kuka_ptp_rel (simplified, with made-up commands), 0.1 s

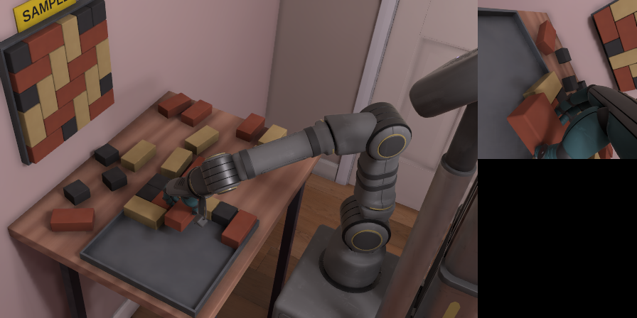R joints -23 -1 18 109 -41 59 54, 415 182 73, 0 -29 -96, 100 0 0, 38, tips 13 13 104, 18 64 105, 3 64 105. Torso joints 358. Base. Camera -24 886 940, 31 -69 -66, -88 -47 7

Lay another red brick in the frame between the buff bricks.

PTP_REL {A1 -0.01, A2 0.52, A3 0.06, A4 1.19, A5 -0.97, A6 -1.12, A7 1.51}
GRIP(23.4)
